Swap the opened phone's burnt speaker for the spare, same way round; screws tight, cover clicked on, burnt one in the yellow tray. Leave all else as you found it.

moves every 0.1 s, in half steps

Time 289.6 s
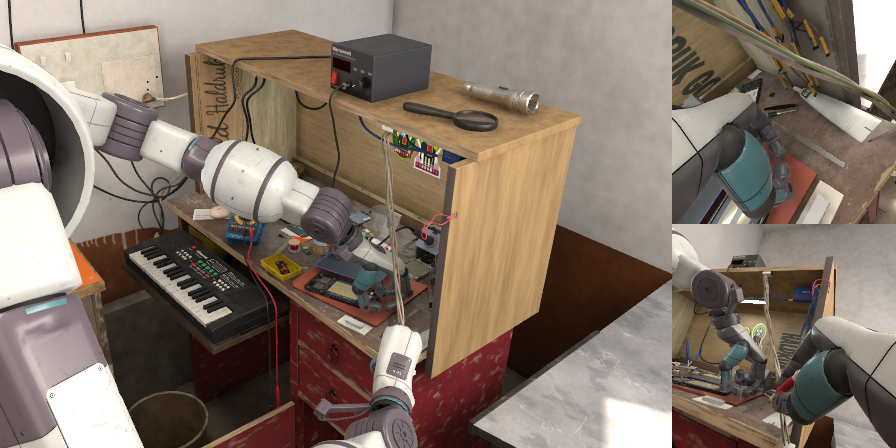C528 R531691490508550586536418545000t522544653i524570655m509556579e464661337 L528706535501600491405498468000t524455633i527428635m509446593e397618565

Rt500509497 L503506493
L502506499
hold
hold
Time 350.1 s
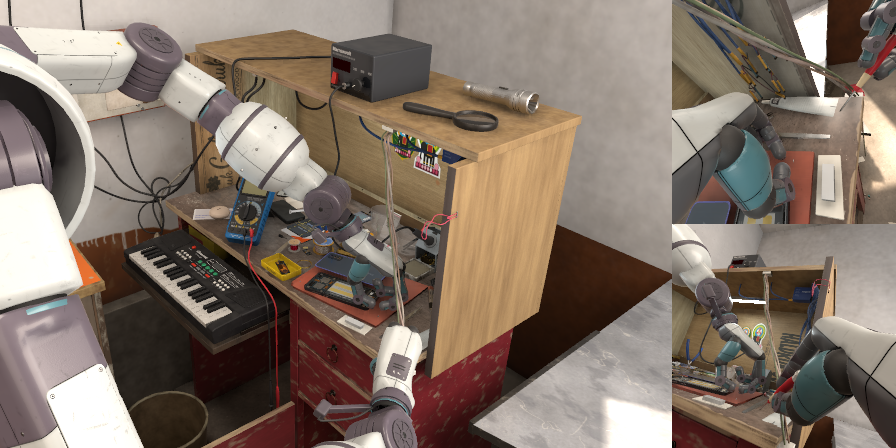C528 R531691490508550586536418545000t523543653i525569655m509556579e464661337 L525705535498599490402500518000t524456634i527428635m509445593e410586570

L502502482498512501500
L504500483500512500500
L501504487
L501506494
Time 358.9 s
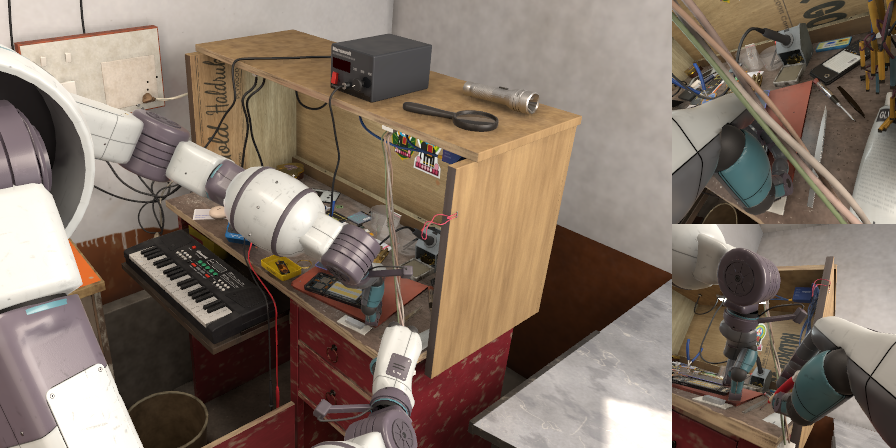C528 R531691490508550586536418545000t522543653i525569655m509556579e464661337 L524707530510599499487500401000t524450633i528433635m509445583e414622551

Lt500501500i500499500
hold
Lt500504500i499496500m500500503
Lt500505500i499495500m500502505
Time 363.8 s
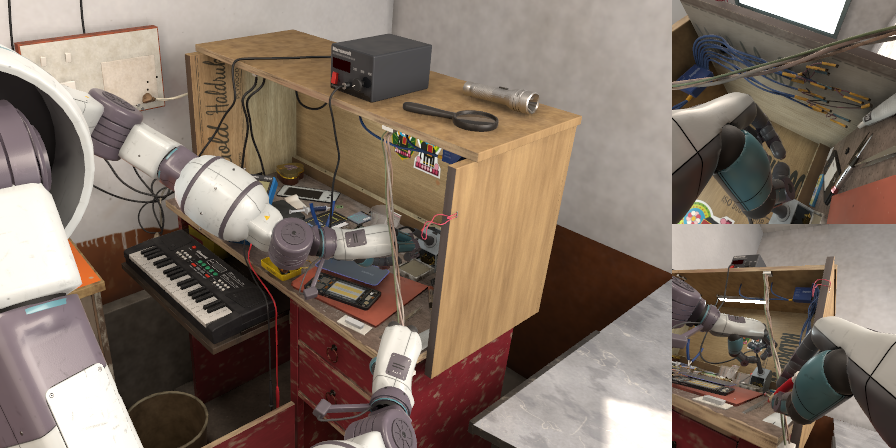C528 R531691490508550586536418545000t522543653i525569655m509556579e464661337 L542682549568554549428563529000t524456633i527427636m509446593e387618569

L573510503515508483500e555528460
L568522494511504488500e559528455
L544516491
L517506496
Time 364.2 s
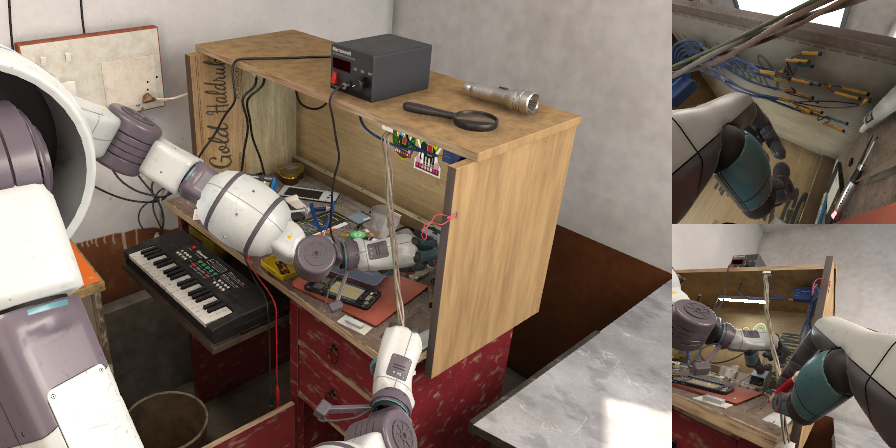C528 R531691490508550586536418545000t522543653i525569655m509556579e464661337 L553685549573546551434566536000t524456633i527427636m509446593e398623561

hold
hold
L500500500500502500500
hold
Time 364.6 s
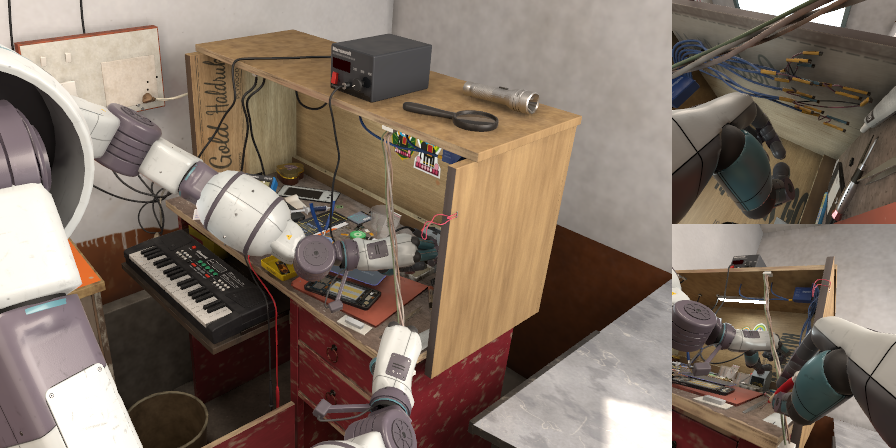C528 R531691490508550586536418545000t522543653i525569655m509556579e464661337 L553685549573546550434566536000t524456633i527427636m509446593e398623561

L485502495498500504500i500501500
L454508492494500509500
L430510488489500517500e446482538
L426512486484502523500e448468541
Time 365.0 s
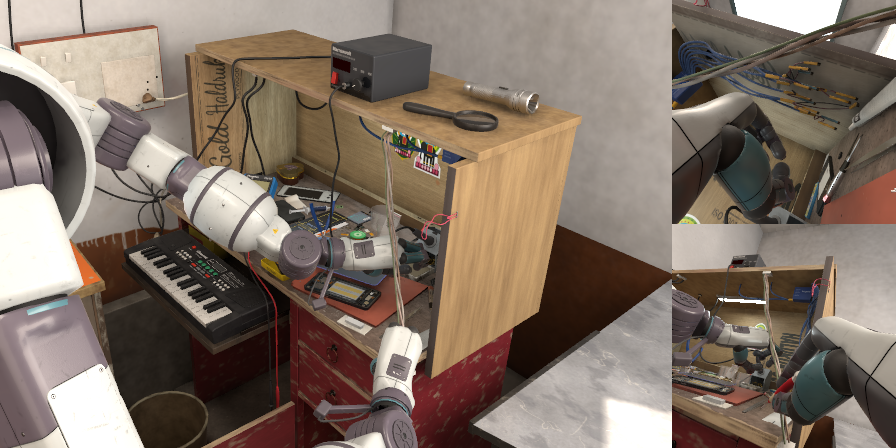C528 R531691490507550586536418545000t522543653i525569655m509556579e464661337 L543686547569554548429562533000t524456633i527428636m509446593e392622565

L435512485478504529500e461452542
L441518483473504536500e480436542
L451520479471504543500e502416539
L461522477468504547500e527402530
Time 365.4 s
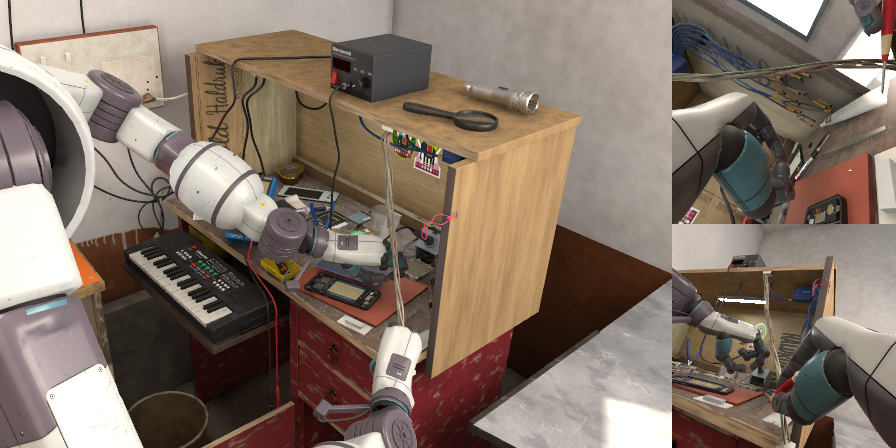C528 R531691490508550586536418545000t522543653i525569655m509556579e464661337 L531691543554577534416547525000t524456633i527428636m509446593e386610573

L474522474467504545500e551392519
L483524473467502545500e572384508
L488526474467502548500
L493528478468504550500
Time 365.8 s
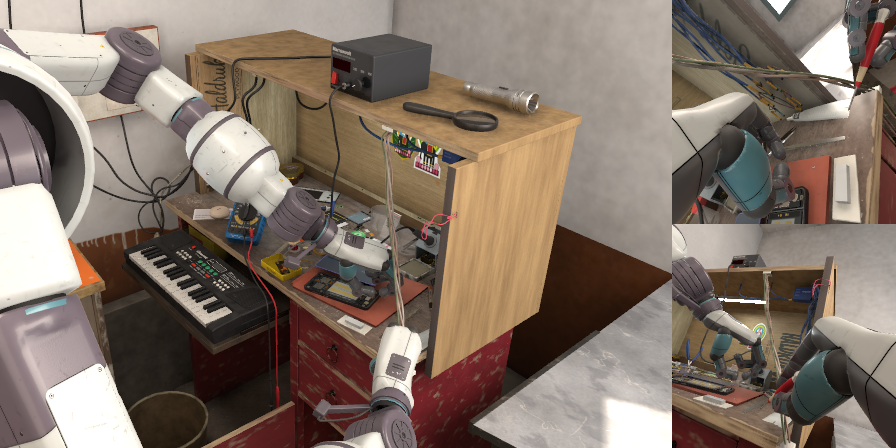C528 R531691490508550586536418545000t522543653i525569655m509556579e464661337 L526697537531594517406528519000t524456633i527428636m509446593e398590575

L498528487470504546500
L502528496474502541500
L505526504475500535500
L510514508485500524500
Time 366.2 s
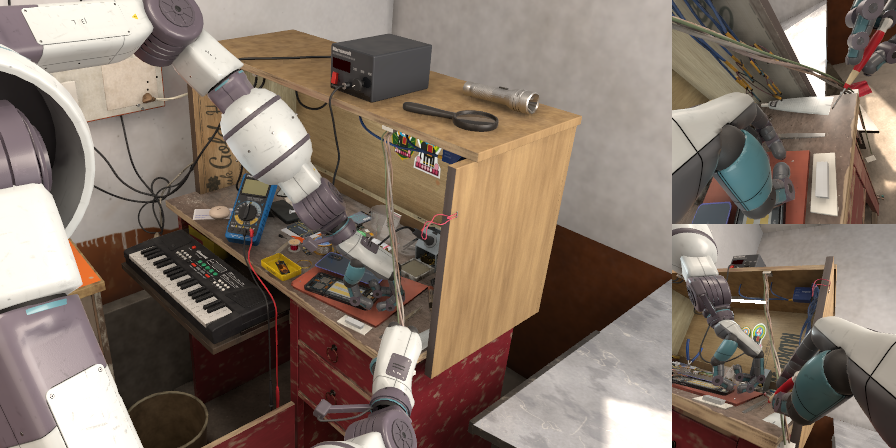C528 R531691490508550586536418545000t522543653i525569655m509556579e464661337 L524705534502600495402503518000t524456633i527428636m509446593e422568564

hold
hold
hold
hold
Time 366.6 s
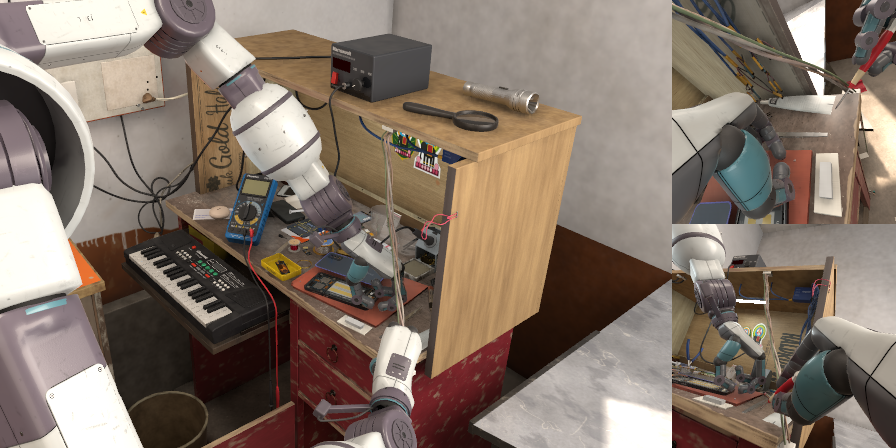C528 R531691490508550586536418545000t522543653i525569655m509556579e464661337 L525705535499600495402500518000t524456633i527428636m509446593e429563558

hold
hold
Rt502509497
hold
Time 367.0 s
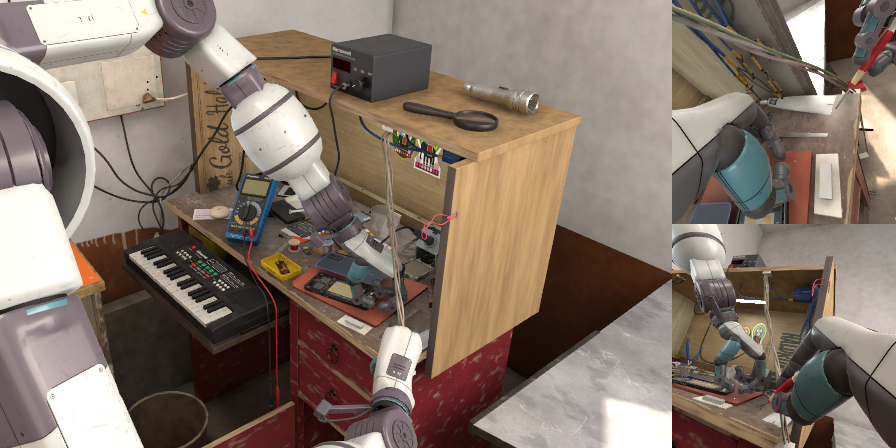C528 R531691490508550586536418545000t522543653i525569655m509556579e464661337 L525705535499600495402500518000t524456633i527428636m509446593e429563558

hold
L506500491500498500500
L512500482500496500500
L514502477500496500500
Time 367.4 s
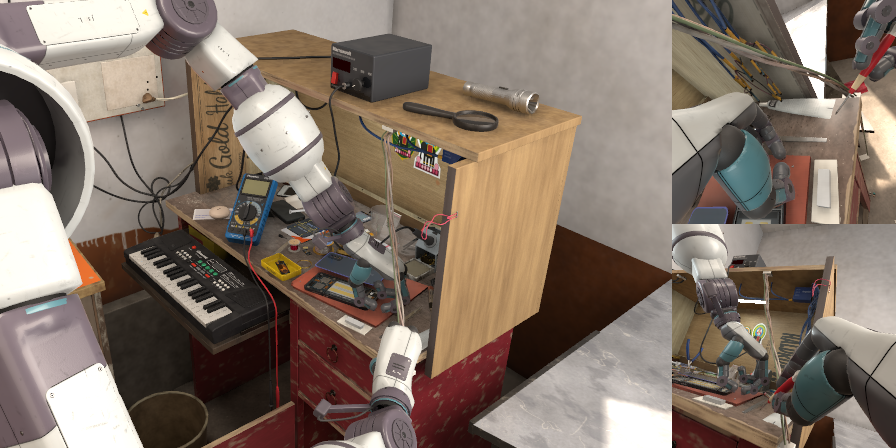C528 R531691490508550586536418545000t522543653i525569655m509556579e464661337 L527704533499600495401500517000t524456633i527428636m509446593e430563557

L512502478500496500500
L505506478
L501506480
L500508488
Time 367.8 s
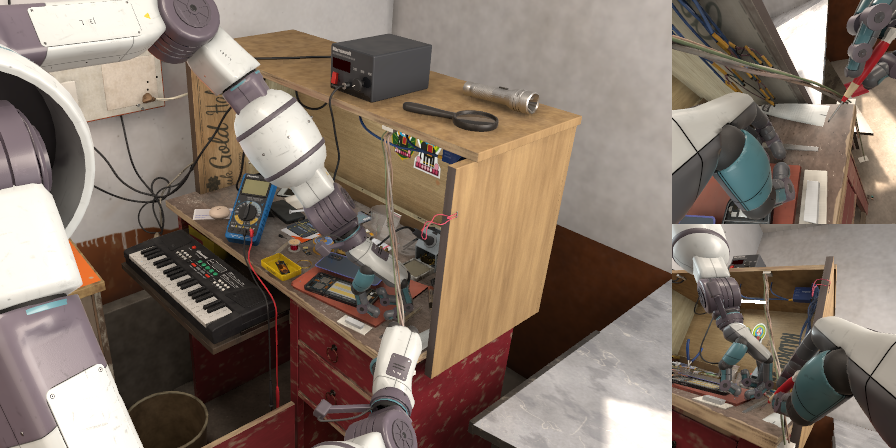C528 R531691490508550586536418545000t522543653i525569655m509556579e464661337 L527706528499600495401500515000t524456633i527428636m509446593e431565556

L502506496
L500506500
L500506500
hold
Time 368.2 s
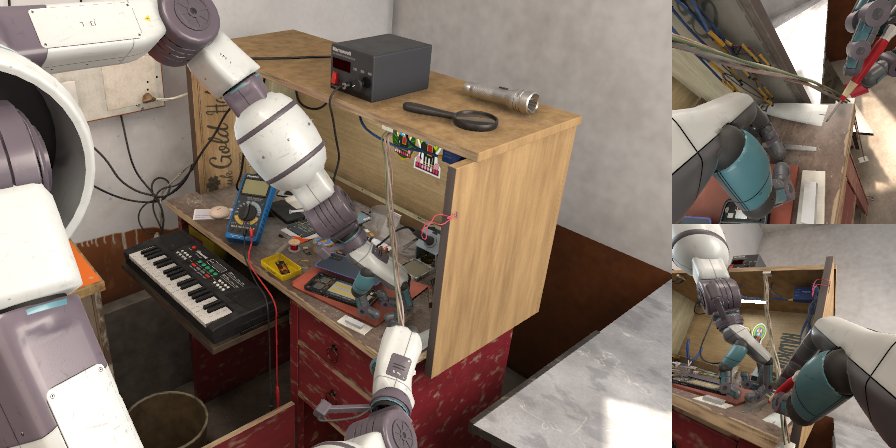C528 R531691490508550586536418545000t522543653i525569655m509556579e464661337 L528707528499600495401500515000t524456633i527428636m509446593e431566556

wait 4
L498500501
L497500499
hold
hold
